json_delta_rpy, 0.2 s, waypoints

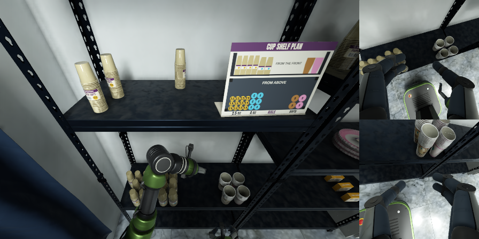R 309 -217 756, 60 -32 -73, -11 -94 32, 55, tips 0 -37 146, 12 35 146, -12 36 146. L 475 -56 1049, 54 -24 -81, -40 -92 1, 55, tips 0 36 145, 12 -36 146, -12 -35 146. Base. Head 0 38. Camera 118 -1 1597, 79 0 -62, 0 -100 0

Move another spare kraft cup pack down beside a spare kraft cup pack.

{"right": {"position": {"x": 0.1, "y": 0.2, "z": 0.0}, "rotation": {"roll": -0.1, "pitch": -0.1, "yaw": 0.2}, "thumb": {"thumb_x": 0.0, "thumb_y": 0.1, "thumb_z": 0.0}, "index": {"index_x": 0.0, "index_y": 0.3, "index_z": 0.0}, "middle": {"middle_x": 0.0, "middle_y": -0.1, "middle_z": 0.0}}, "left": {"position": {"x": -41.1, "y": -52.9, "z": 96.0}, "rotation": {"roll": -6.6, "pitch": -1.1, "yaw": 9.9}, "thumb": {"thumb_x": 0.0, "thumb_y": 0.3, "thumb_z": 0.0}, "index": {"index_x": 0.0, "index_y": -0.4, "index_z": 0.0}, "middle": {"middle_x": 0.0, "middle_y": -0.3, "middle_z": 0.0}}}
